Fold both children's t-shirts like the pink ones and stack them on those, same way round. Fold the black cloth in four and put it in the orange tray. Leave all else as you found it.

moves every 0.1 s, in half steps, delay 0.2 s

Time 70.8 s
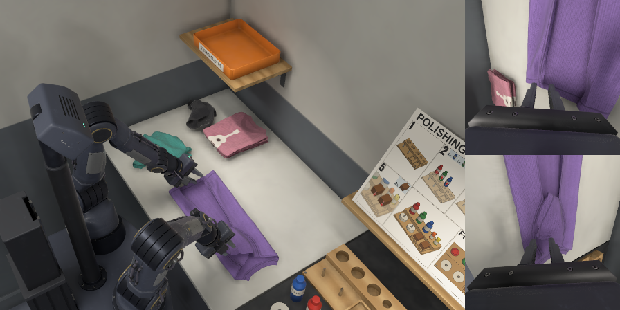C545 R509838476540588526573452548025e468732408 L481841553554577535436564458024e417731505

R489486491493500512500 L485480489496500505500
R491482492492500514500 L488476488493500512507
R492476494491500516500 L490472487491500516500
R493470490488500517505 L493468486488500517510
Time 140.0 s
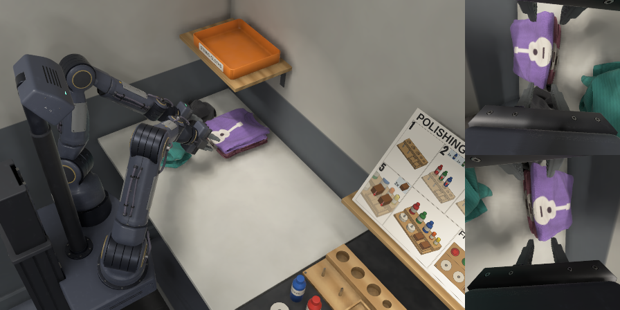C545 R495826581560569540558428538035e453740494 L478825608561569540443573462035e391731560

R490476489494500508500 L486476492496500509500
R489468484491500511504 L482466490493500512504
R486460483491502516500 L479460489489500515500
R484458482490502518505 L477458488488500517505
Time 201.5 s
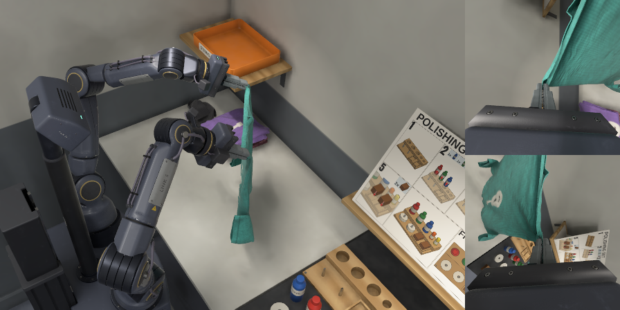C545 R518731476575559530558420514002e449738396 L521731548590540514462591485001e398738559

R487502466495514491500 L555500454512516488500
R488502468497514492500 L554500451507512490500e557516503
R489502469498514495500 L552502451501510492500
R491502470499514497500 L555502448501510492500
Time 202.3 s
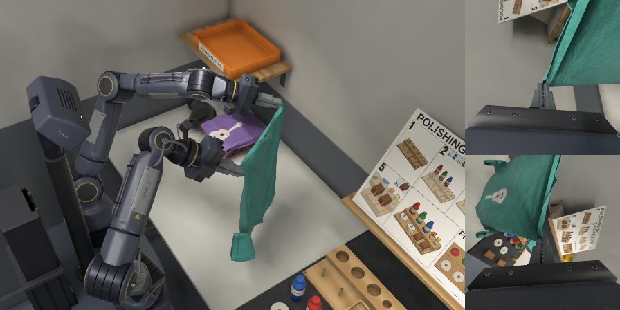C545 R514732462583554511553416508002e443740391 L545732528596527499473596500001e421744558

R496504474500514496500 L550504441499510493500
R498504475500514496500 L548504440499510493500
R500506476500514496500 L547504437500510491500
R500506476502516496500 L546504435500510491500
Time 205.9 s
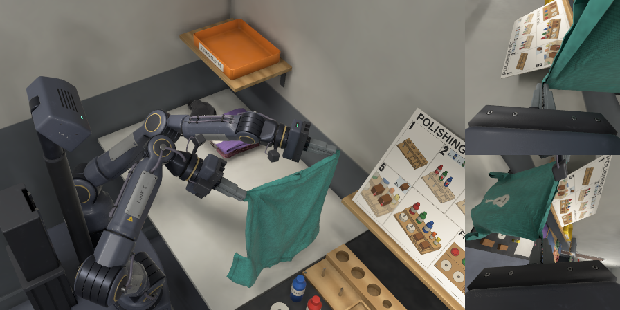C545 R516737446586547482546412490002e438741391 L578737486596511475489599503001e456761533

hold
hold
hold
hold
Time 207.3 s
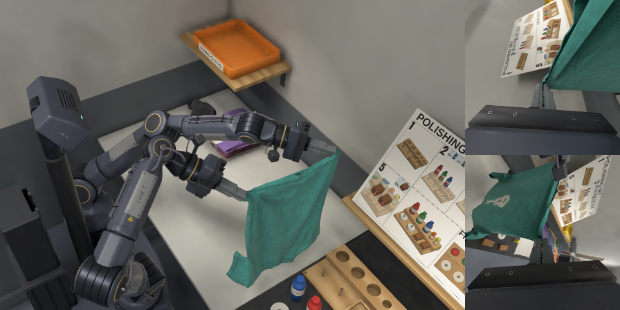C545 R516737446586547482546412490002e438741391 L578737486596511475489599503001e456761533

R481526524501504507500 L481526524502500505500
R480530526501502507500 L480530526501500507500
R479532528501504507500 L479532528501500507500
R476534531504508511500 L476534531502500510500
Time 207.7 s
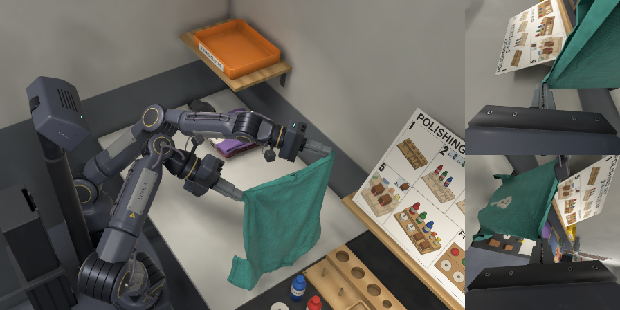C545 R514741450584550480549414489002e440740393 L575741490596515475486599504001e453759539

R474538535504510515500 L474538535505500513500
R472542540506512516500 L472542540504500515500
R468548543506512516500 L470546544504500517500
R467550547506512516500 L467548547505500518500
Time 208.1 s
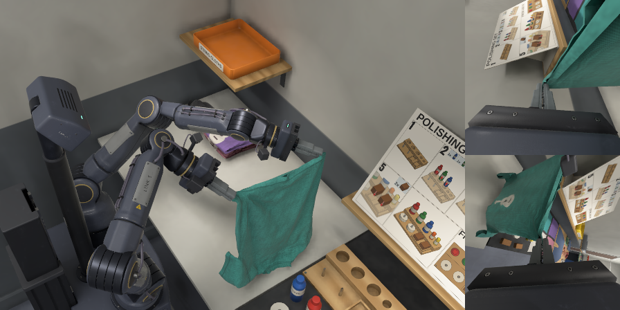C545 R509750458578558477556419483002e447736399 L570750498594523476477597506001e448757549

R463552549506512516500 L463552549505500518500e475506548
R461558555508512517500 L461556555505500518500
R459562559507512518500 L459560559504500517500
R458564562505512518500 L458564560504500517500
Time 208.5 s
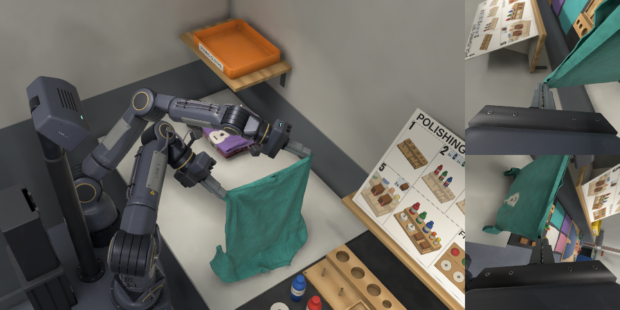C545 R502762468569568473563426474002e458733408 L563762508590536477465593509001e442758559

R458560560506512516500 L459560559504500515500
R472538538 L472538538502500510500
R488514512
L497500497
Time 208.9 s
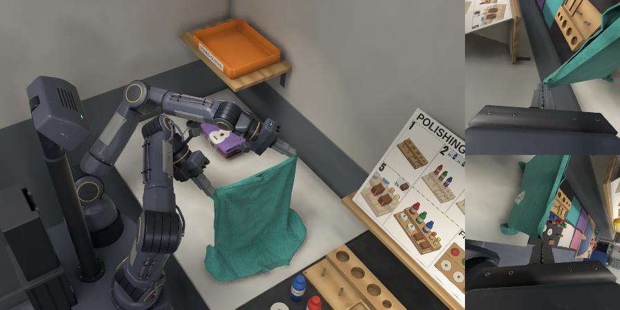C545 R495773479559575471568434467002e469733419 L556773519586545478456589511001e436758566

L499498497502500501500
hold
L498498499
hold
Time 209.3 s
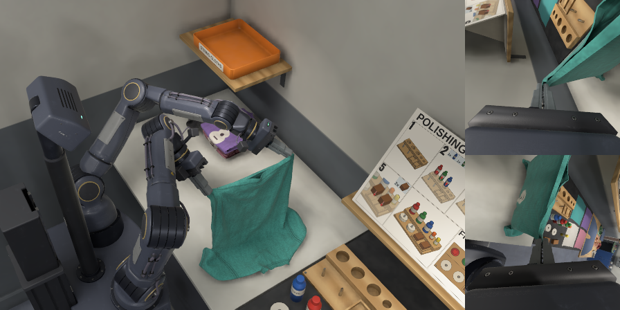C545 R494775481558576471568435466002e470733420 L555775521585547478454588512001e435758568

hold
hold
L499498497
hold
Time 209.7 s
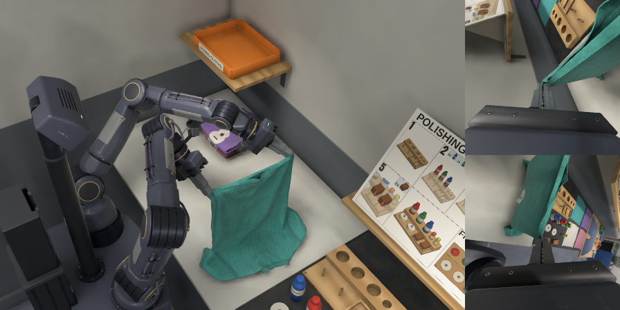C545 R494775481558576471568435466002e470733420 L555775521585547478454588512001e435758568

hold
hold
hold
hold
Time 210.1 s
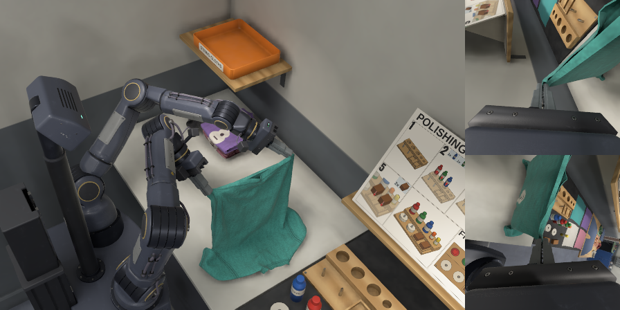C545 R494775481558576471568435466002e470733420 L555775521585547478454588512001e435758567

hold
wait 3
R483524519505504504500 L485522520502500505500
R470548539508510506500 L472546540502502510500
R464558552510512507500 L466560553503502512500
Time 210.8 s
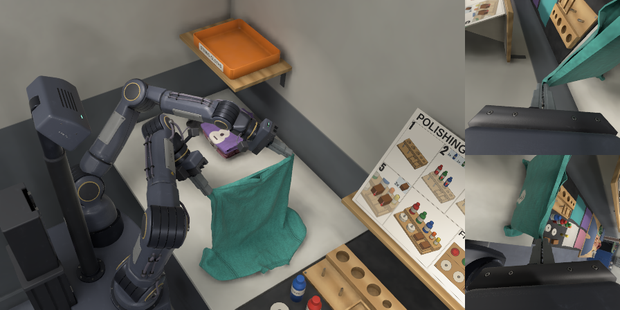C545 R494775481558576471568435466002e470733420 L555775521585547478454588512001e435758567

R467558551512510507500 L465558550503502512500e477520538
R466558548512510507500 L464558548505500513500
R466556548512510507500 L467558547504500515500
R464558548512510507500 L466558548503500514500
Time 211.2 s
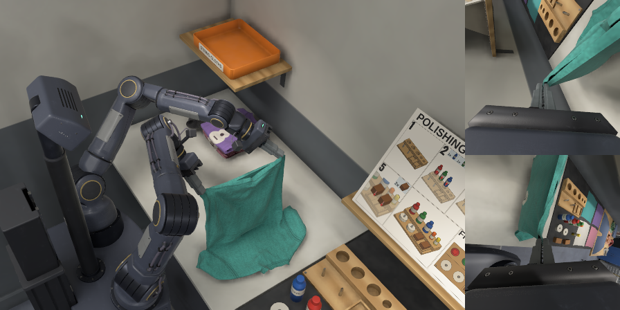C545 R487787490552581472568441457002e476733431 L549786530581554478448584514001e429761574

R464558548512510507500 L466556548503502512500
R467556547512510507500 L465556546503502512500
R468558549512512507500 L466558548503500512500
R466558548512512507500 L466558548505500513500
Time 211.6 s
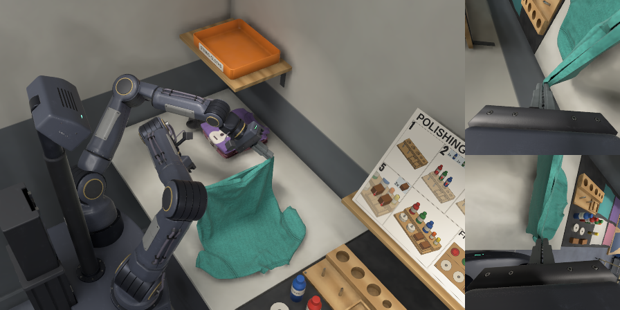C545 R480799501547585475567448447002e480735443 L542799541576562479440579517001e424764580

R466558548513510506500 L466558548505500513500
R467556547513510506500 L467556547503502512500e483528525
R467556547512510507500 L468556547503502512500e484530526
R468556547512510507500 L468556547503500512500e484524521
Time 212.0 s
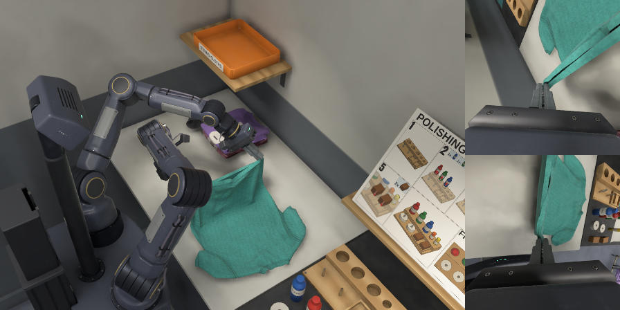C545 R474812511541589479564456437002e482739456 L535811551570569481433572519001e419767585

R467556547512510507500 L467556547505500513500e484520517
R467556547512510507500 L467556547505500513500
R467556547512510507500 L467556547503500512500
R467556547512510507500e502530551 L467556547503500512500
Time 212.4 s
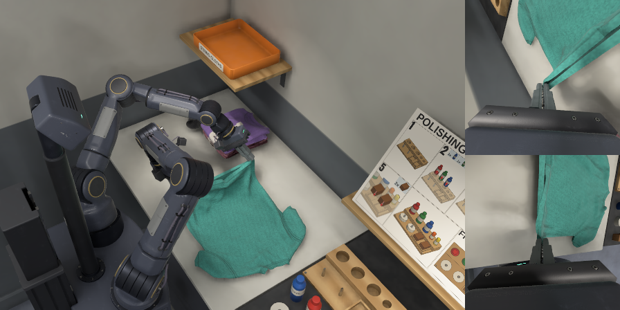C545 R467824522535592483561464429002e483743468 L528824562563576482427565521001e415773590

R467558547515510506500e499532552 L467556547504502515500
R469556546513510506500 L468554547504502515500
R471550542512510507500 L469552541503500512500
R480532526 L480532526
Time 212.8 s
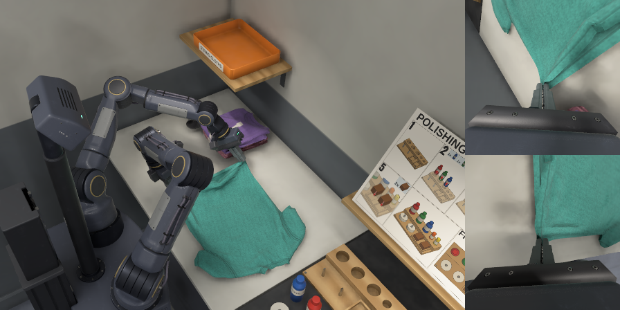C545 R460837532529595489557473422002e482750479 L521836572555582484422557523001e412777593

R492510508504502502500 L492510508
L499498497502500501500
hold
hold
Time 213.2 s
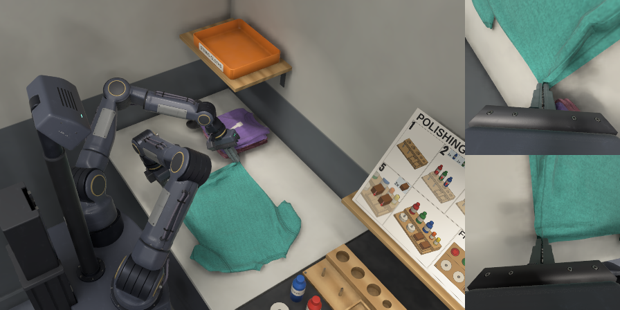C545 R456844539526596492554479418002e481753485 L517844579551585485419553524001e410780595

hold
hold
R502498496
hold
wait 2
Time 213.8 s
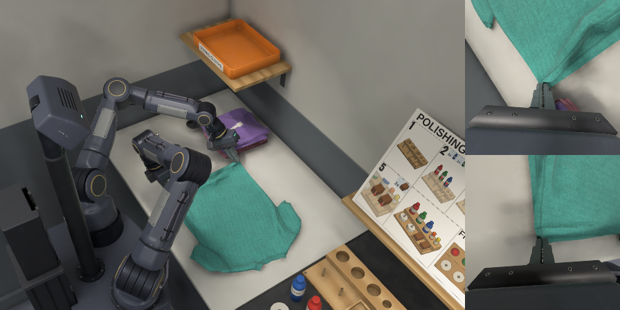C545 R456844538526596492554479418002e481753485 L517843578550585485419553524001e410780595

R499504497500500500510 L499504497500500500510
R501510498500500500514 L499508497500500500514
R500510500 L499508497
R500506500500500500515 L499504497500500500520
hold
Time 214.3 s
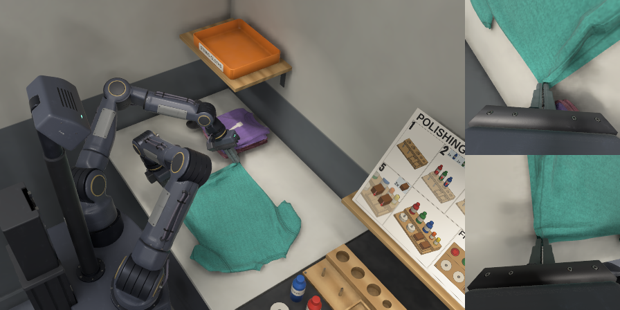C545 R456845538526596492554479418009e481754485 L517844578551585485419553524004e410780595

L498500499
R496492500 L494492499
R493482501 L490482502
R489470504 L486468503
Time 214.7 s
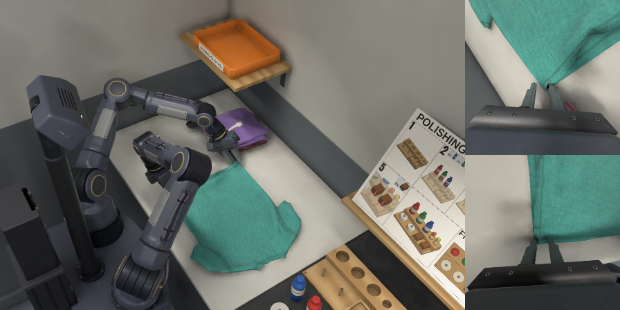C545 R456846539526596492554479418024e481754486 L517845578551585485419553524024e410780595

R489462506 L481458503
R486458507 L480452502e477486499
R486456507 L478450501
R487462505 L478458499
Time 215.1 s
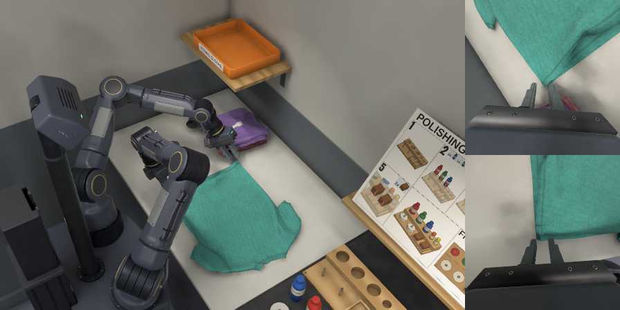C545 R454840540526596492554479418024e479752485 L514840579551585485419553524024e407777595

R488468502502498501500e499496497 L481466494
R493476497499488502500 L482476490500494504500
R497484492498476504503 L482484486498486510500
R499486487498468506500 L481486483499482513500
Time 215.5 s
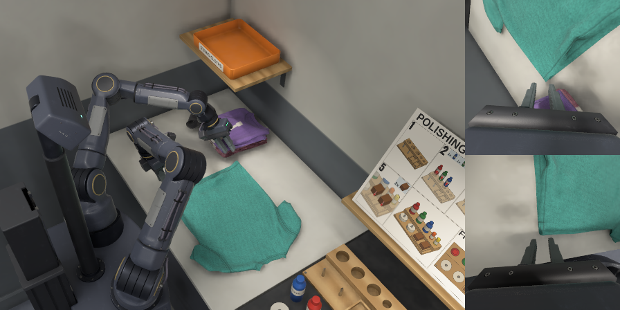C545 R451832542526596493554479419024e477751484 L509831580551585485419553524024e402773594

R503486484498468506500 L479486484499482513503
R504488480498468506500 L477488483499482513500
R506488476498468506500 L473490482497482512500
R508488471496468505500 L474488480500482511500
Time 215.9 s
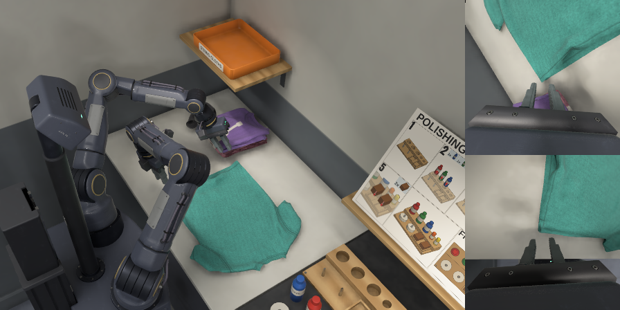C545 R451829540524597496570480432027e480749481 L505828577545589490413546514024e401767590

R512488468496468505500 L470488478499482513500
R513488466498468506500e529498463 L471490476499484513500
R514490463498468506503e531498459 L469492476497484512500
R518490458496468505500e529496454 L465490474497482512500
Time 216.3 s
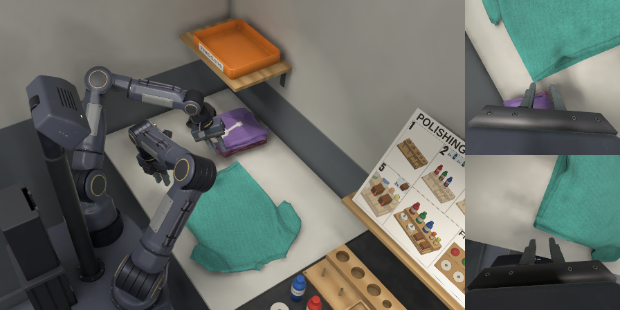C545 R453827534520598499585482451027e485747474 L500826573538592494408539501027e400760585

R521490452496468505500e527494448 L464490473499482513503
R522490450498470506500e527494442 L464492473499482513500
R523492447498470506500 L463492471499484513500
R527492444496468505500 L459492469499484513500
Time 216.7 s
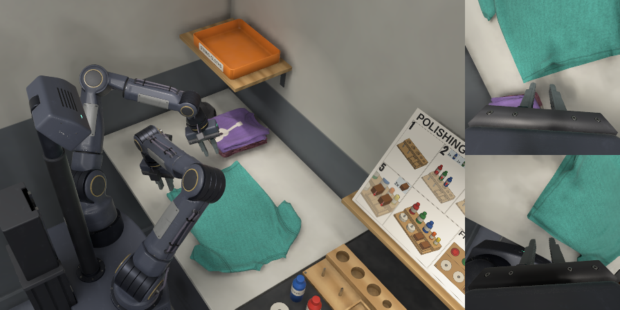C545 R457825526517599501595484473030e491747464 L493824568531595497405530488027e398755581

R528492440496468505500 L459492469500484511500
R530492437495468507500 L457492468497482512500
R534494432496468505503e512498413 L453494467497482512500
R535494430496468505500e505500408 L454496465499482513500
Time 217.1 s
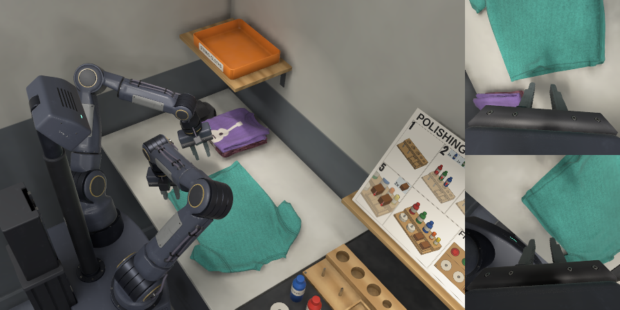C545 R463823513511599503599489499030e496744444 L483823562522598500406521475030e395748574

R536494426496468505500e492498403 L452496464499482513503
R538496423496468505500e481496398 L451494461497482512500
R541496422496468505500 L450494461497484512500
R539498425496472505500e454494406 L452496464500484511500
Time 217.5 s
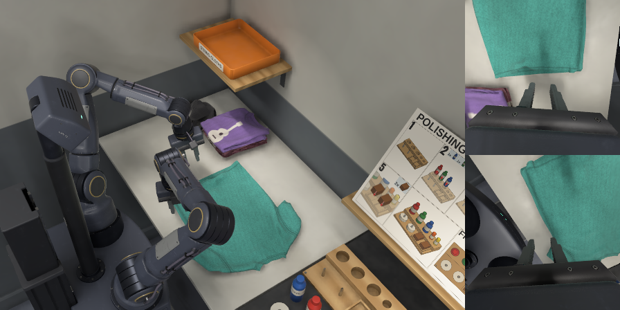C545 R470822500507600502598492520033e496744429 L475822555514599501408514464030e392745570

R536498428496474505500e478514416 L455498467498486510500
R536498426496474505500e523550418 L455498467498486510500
R547498418498472506500e544580408 L451500461497484512500
R541500426498476504500 L457498464498486510500
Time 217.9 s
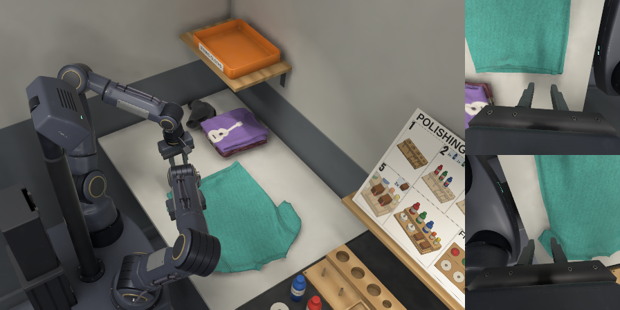C545 R478821484503600501591496541033e489744409 L465821548506600501412506453033e388741564

R520500459497488501500 L476498481
hold
hold
hold
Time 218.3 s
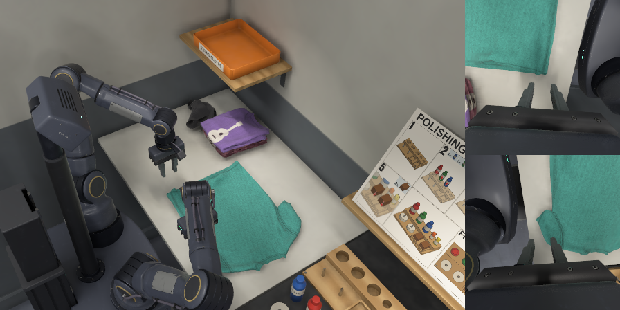C545 R486821471500600501583499555033e495758393 L457821541500600500417500445033e384738559

hold
hold
R497500501
hold
hold
